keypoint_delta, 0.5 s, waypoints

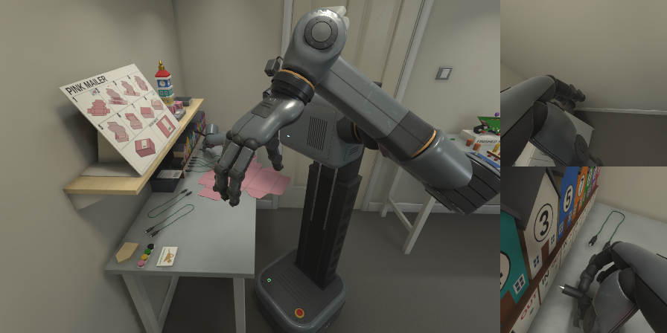R -302 717 1416, -39 92 -2, 10 6 99, 0, tips 16 34 108, 25 54 109, 6 45 63, -14 43 56. L 3 220 343, 0 100 0, 79 0 61, 96, tips 17 13 122, 29 -106 123, 6 -107 125, -18 -107 121. Base. Camera 743, 0 51 86, 100 0 0

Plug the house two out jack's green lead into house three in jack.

R482502505502499488499500498t502506497i500495497m500499500r500500500 L500500500 B500500500
